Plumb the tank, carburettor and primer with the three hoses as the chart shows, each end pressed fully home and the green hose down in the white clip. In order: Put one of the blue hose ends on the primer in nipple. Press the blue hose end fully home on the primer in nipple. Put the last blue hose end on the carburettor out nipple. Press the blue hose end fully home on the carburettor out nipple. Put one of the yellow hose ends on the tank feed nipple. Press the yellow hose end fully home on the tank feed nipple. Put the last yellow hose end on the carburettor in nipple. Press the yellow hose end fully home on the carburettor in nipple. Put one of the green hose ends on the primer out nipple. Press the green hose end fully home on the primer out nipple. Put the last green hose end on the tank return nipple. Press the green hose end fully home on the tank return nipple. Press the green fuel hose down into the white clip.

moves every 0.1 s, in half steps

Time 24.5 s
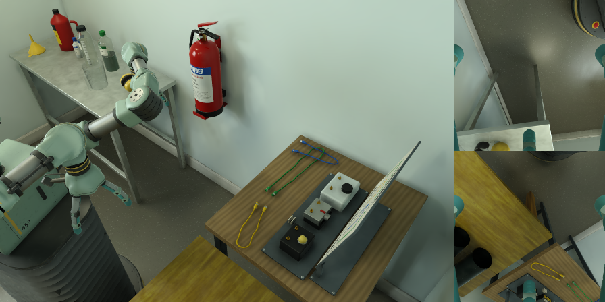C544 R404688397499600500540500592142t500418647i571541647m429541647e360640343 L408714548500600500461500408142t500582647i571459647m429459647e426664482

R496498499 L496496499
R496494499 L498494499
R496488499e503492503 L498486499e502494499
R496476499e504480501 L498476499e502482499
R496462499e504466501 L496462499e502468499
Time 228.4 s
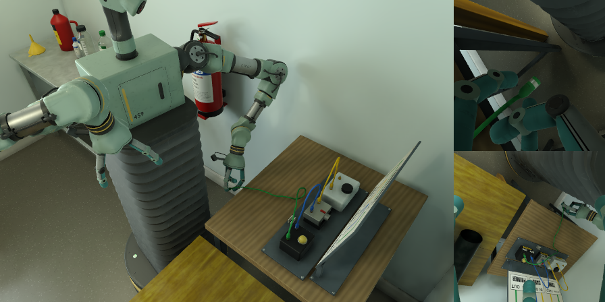C544 R430654407508596526562475574142t500418647i571541647m429541647e359614378 L491784492476582447440530574034t500471602i520489647m480489647e539688561

L499500502
hold
hold
L498496501
L497496503499500502500
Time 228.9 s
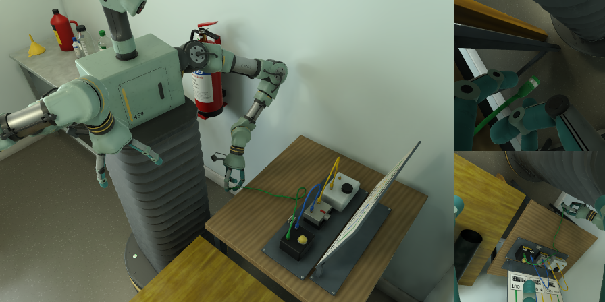C544 R430654407508596526562475574142t500418647i571541647m429541647e359614378 L491784492477582448439530574034t500471602i520489647m480489647e539688561

hold
L497496503
hold
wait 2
Li492505500m508504500
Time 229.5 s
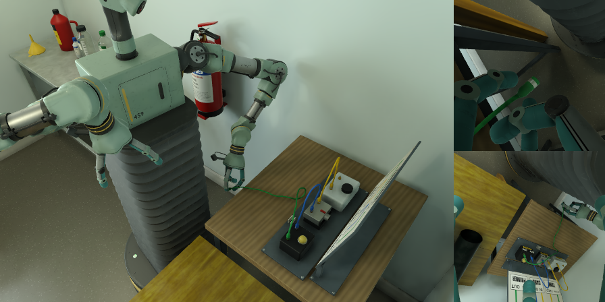C544 R430654407508596526562475574142t500418647i571541647m429541647e359614378 L490784493476582447439529574034t500471602i520489647m480489647e539688561

Li480512493m521511493
Li481511493
Li484509492m516509492
Li475509486m524510486
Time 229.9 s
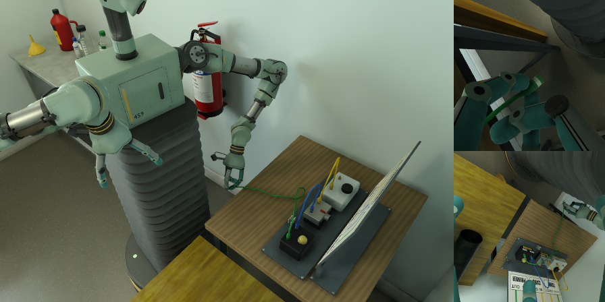C544 R430654407508596526562475574142t500418647i571541647m429541647e359614378 L490784493476582447439529574019t500471602i512498645m489498645e539688562

Li476507486m524508486
Li476504487m523505487
Li477502488m523502488
hold
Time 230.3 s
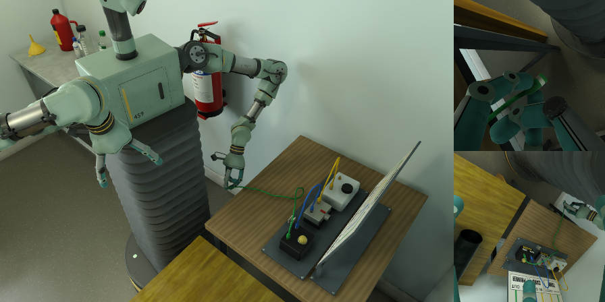C544 R430654407508596526562475574142t500418647i571541647m429541647e359614378 L490784493476582447439529574018t500471602i511502645m489502645e539688561

hold
L499494502502500499500
L499488502504498499500
L501476502507494498500
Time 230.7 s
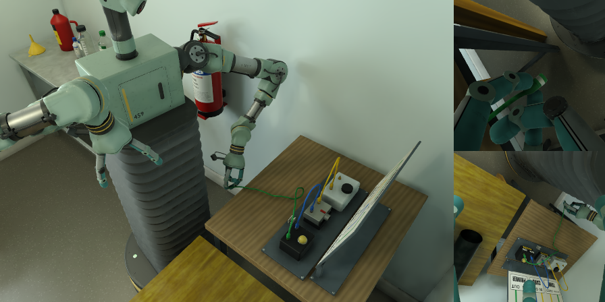C544 R430654407508596526562475574142t500418647i571541647m429541647e359614378 L490783493476582448439529574018t500471602i511502645m489501645e539687561

L502466501511490497500
L504454501518488496500
L504444499520486495500
L508440500524484494500
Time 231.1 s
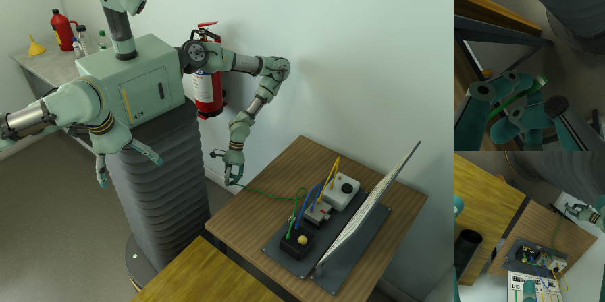C544 R430654407508596526562475574142t500418647i571541647m429541647e359614378 L492777493481587454434524572018t500471602i511502645m489501645e541683560

L514440504525484490500
L527444507526482486500e519472476
L541450511528482481500
L560458514530480473500
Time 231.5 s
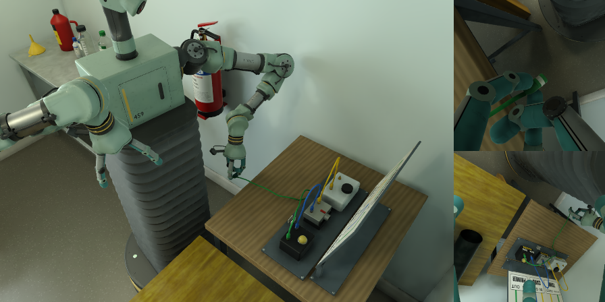C544 R430654407508596526562475574142t500418647i571541647m429541647e359614378 L496767494492594467428518568018t500471602i511502645m489501645e544678557

L574466518530480467500
L588472520531480461500
L594476521532480459500
L598478520532480457500
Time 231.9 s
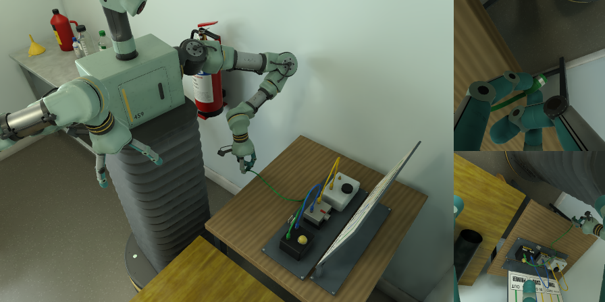C544 R430654407508596526562475574142t500418647i571541647m429541647e359614378 L511763498515598485425521562018t500471602i511502645m489501645e547676553

L600478521532480457500e516492450
L600478521532480457500
L602478521532480457500
L600478521532480457500
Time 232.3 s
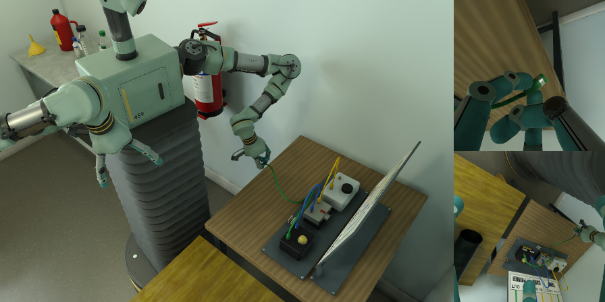C544 R430654407508596526562475574142t500418647i571541647m429541647e359614378 L529759502539592506424528558018t500471602i511502645m489501645e549675545

L598480522530484456500
L595478526527490455500
L592478527522498456500
L590476528518506455500
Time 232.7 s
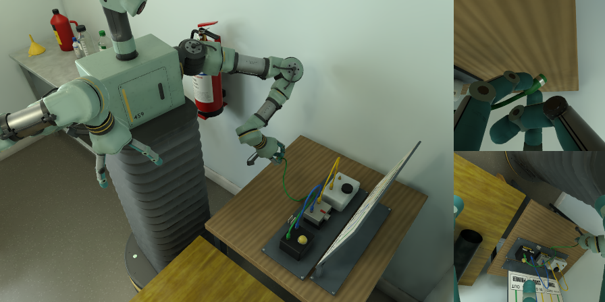C544 R430654407508596526562475574142t500418647i571541647m429541647e359614378 L547755507560577524428538558018t500471602i511502645m489501645e550675540

L587476530516512455500e500500500
L585474531514516454500e496506514
L584474533513518454500e492512531
L582476533512520456500e486520546
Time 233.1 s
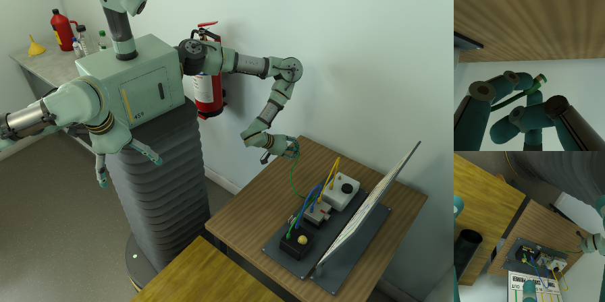C544 R430654407508596526562475574142t500418647i571541647m429541647e359614378 L562751512579556524445549567018t500471602i511502645m489501645e549675542

L580476532512520458500e486516546
L571478530510518461500e488512536
L558480524509514467500e490510528
L541486517506510477500
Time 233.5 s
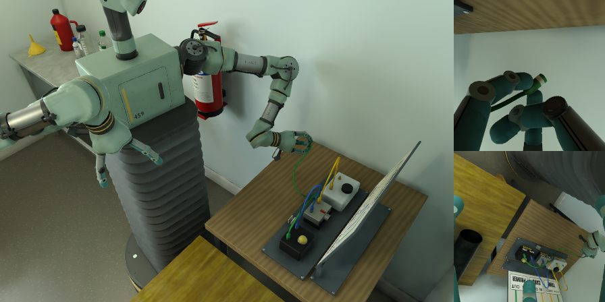C544 R430654407508596526562475574142t500418647i571541647m429541647e359614378 L576747517592534518465555575018t500471602i511502645m489501645e547678549

L526490511504506485500
L513494506
hold
hold
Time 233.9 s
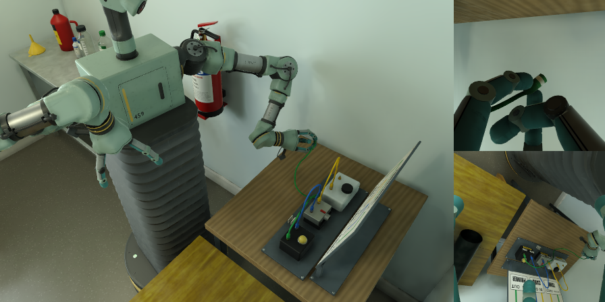C544 R430654407508596526562475574142t500418647i571541647m429541647e359614378 L580746518595528516471556577018t500471602i511502645m489501645e546678551

hold
L501494496496502501500
L505494491491502504500
L513490481483504508500
L520488472475504510500
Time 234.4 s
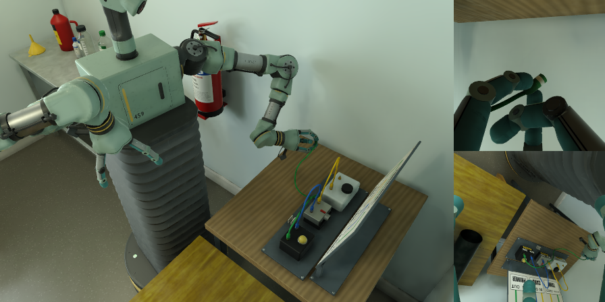C544 R430654407508596526562475574142t500418647i571541647m429541647e359614378 L581746516594530514470559575018t500471602i511502645m489501645e547677551

L531482461465506513500
L538480452458508518500
L542478445451510520500
L542478443451512522500
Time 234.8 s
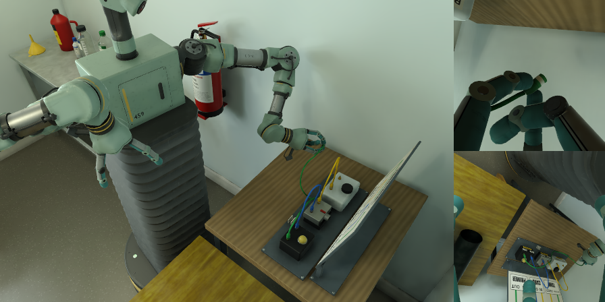C544 R430654407508596526562475574142t500418647i571541647m429541647e359614378 L587743508591541502467572561018t500471602i511502645m489501645e548669555

L539478440451512522500
L535482439453510520500e502466517
L525486438458510518500e503478503
L518490441462508517500
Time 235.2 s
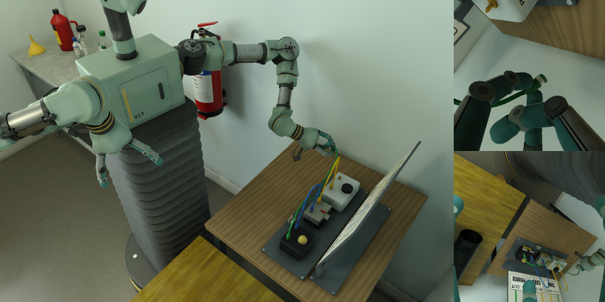C544 R430654407508596526562475574142t500418647i571541647m429541647e359614378 L594741497586549484461582542018t500471602i511502645m489501645e548664558

L510494441465508513500
L506496439467506514500
L504500441472506511500
L503502445475506510500
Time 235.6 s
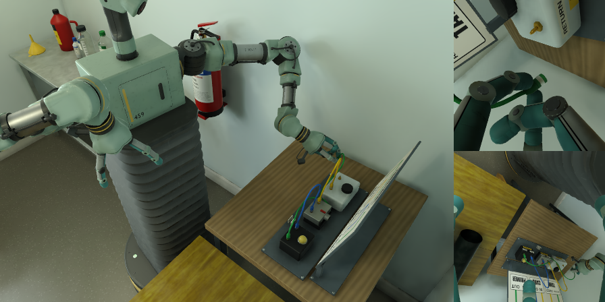C544 R431654407508596526562475574142t500418647i571541647m429541647e359614378 L596741487581551471455585527018t500471602i511502645m489501645e548663557

L505506452479504509500
L505508458484504506500
L506510469491502504500
L504510476
